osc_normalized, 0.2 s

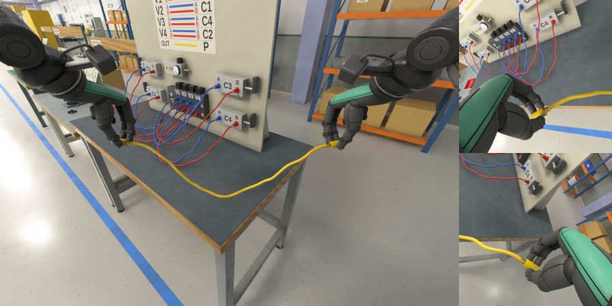R 500 -232 292, 1 -8 -100, 98 20 0, 9, tips 16 35 124, 24 59 125, 7 59 125, -10 43 56, -22 42 51. L 503 236 294, 0 0 -100, -99 16 0, 9, tips 15 -35 124, 24 -58 126, 6 -59 125, -10 -42 56, -22 -41 51. Base. Head 0 28. Camera 134 2 498, 84 0 -54, 0 -100 0

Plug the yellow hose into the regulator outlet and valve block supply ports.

[0.000, 0.000, 0.000, 0.000, 0.000, 0.000, 1.00, 0.000, 0.000, 0.000, 0.000, 0.000, 0.000, 0.000, 0.000, 0.000, 0.000, 0.000, 0.000, 0.000, 0.000, 0.000, 0.000, 0.000, 0.000, 0.000, 0.000, 0.000, 1.00, 0.000, 0.000, 0.000, 0.000, 0.000, 0.000, 0.000, 0.000, 0.000, 0.000, 0.000, 0.000, 0.000, 0.000, 0.000, 0.000, 0.023, -0.003, 0.000, 0.000]
